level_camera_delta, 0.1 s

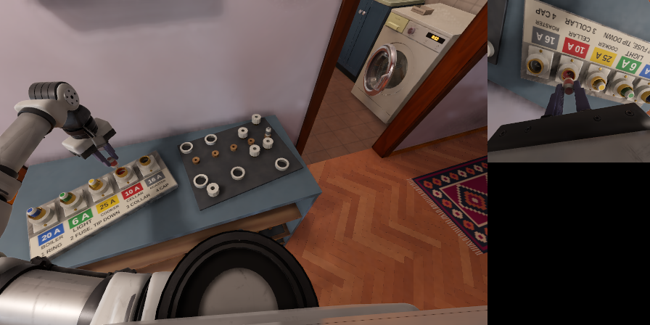R -422 487 375, 0 100 -1, -40 -1 -92, 20. Base. Camera 1419, 0 80 60, 100 0 0

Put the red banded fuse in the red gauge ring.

R501521499501500500492
